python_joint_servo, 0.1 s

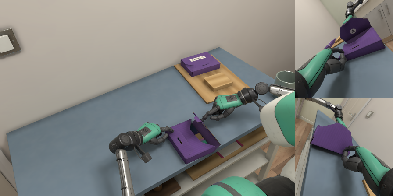R joints 51 57 -53 104 103 -41 -44, 513 -107 26, 14 34 -93, 37 85 37, 0, tips 32 78 95, 28 108 122, 5 41 64, -10 38 59, -22 37 54. L joints 32 33 -14 92 88 -72 -58, 535 144 13, 13 -38 -91, -30 86 -40, 0, tips 33 -78 94, 28 -110 121, 5 -40 64, -10 -37 59, -22 -37 54. Torso joints 218. Base. Camera -66 415 822, 70 -28 -66, -43 -90 -8
right.servo_j([0.896, 0.995, -0.927, 1.819, 1.790, -0.721, -0.774])
right.gripper.move(0.000)
right.move_thumb(0.032, 0.078, 0.095)
right.move_index(0.028, 0.108, 0.122)
right.move_middle(0.005, 0.041, 0.064)
right.move_ring(-0.010, 0.038, 0.059)
right.move_little(-0.022, 0.037, 0.054)
left.servo_j([0.552, 0.571, -0.246, 1.614, 1.532, -1.253, -1.010])
left.gripper.move(0.000)
left.move_thumb(0.033, -0.078, 0.094)
left.move_index(0.028, -0.110, 0.121)
left.move_middle(0.005, -0.040, 0.064)
left.move_ring(-0.010, -0.037, 0.059)
left.move_little(-0.022, -0.037, 0.054)
torso.move(0.218)
base.move(0.000, 0.000, 0.000)

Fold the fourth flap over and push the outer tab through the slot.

right.servo_j([0.924, 0.963, -0.948, 1.829, 1.733, -0.717, -0.706])
right.move_thumb(0.033, 0.078, 0.094)
right.move_index(0.029, 0.112, 0.121)
right.move_ring(-0.010, 0.038, 0.060)
right.move_little(-0.022, 0.037, 0.055)
left.servo_j([0.556, 0.573, -0.255, 1.610, 1.517, -1.254, -1.006])
left.move_index(0.027, -0.101, 0.124)
left.move_little(-0.022, -0.038, 0.054)
